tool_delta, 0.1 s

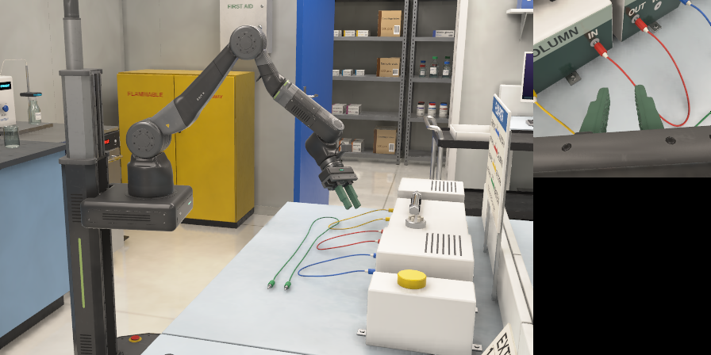R 255 484 1755, 39 71 -59, -76 -11 -64, 28. Base. Camera 598, 0 22 97, 100 -1 0

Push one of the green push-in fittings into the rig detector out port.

R508552517490499511500 B500500500
